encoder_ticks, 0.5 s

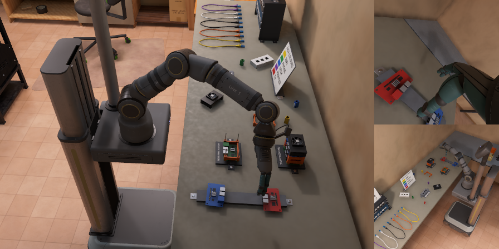R joints 1 38 -34 72 -16 62 69, 502 -288 128, -6 1 -100, -2 -100 -1, 81, tips 13 -12 102, 18 92 103, 4 90 105. Torso joints 512. Base. Camera 305 -949 1000, -4 71 -70, 100 6 1
2055,2479,1659,2872,1869,2754,2838,81,13,-12,102,18,92,103,4,90,105,512,0,0,2048

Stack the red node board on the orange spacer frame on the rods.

2080,2625,1690,2730,1911,2740,2892,55,13,3,105,18,69,106,4,67,105,512,0,0,2048
